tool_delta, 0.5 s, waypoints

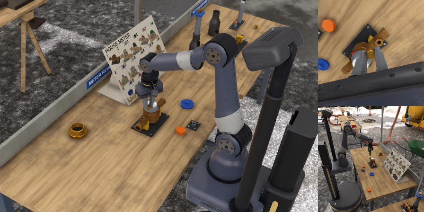R 23 1161 1378, 0 100 1, -85 1 -52, 19. Base. Camera 1314, 4 64 76, 100 -6 0

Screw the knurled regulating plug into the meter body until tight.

R492524533499499483481 B501501500
